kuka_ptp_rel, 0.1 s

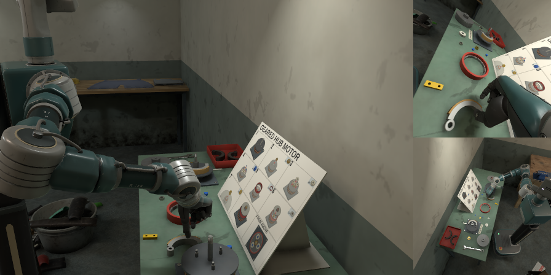R joints 102 109 -127 116 105 -41 -52, 330 -375 50, 1 0 -100, 71 70 0, 15, tips 15 25 124, 15 68 125, 6 43 74, -10 40 66, -22 39 59. Torso joints 736. Base. Camera -41 -1104 585, 47 82 -32, 87 -50 1

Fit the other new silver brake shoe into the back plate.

PTP_REL {A1 -2.22, A2 -1.35, A3 0.09, A4 -0.84, A5 1.41, A6 2.27, A7 -1.33}
